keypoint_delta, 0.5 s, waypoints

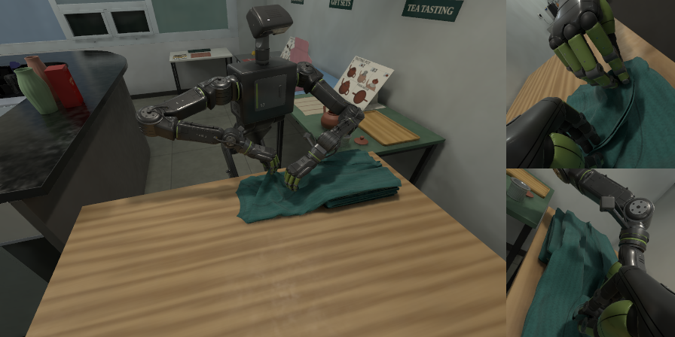R 62 598 743, 29 96 -2, 95 -29 -7, 0, tips 15 37 126, 22 49 125, 5 52 127, -12 47 122, -28 49 110. L 141 635 682, -14 99 -6, 90 15 40, 7, tips 15 -34 124, 21 -58 125, 4 -54 126, -12 -56 122, -28 -58 109. Base. Camera 1488, -2 63 78, 100 3 0

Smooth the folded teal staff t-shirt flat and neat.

Rt502523492i499491496m500493497r500500500l500500500 L500500500494498497506501503t500491500i500510499m500507499r500509499l501509500 B500500500
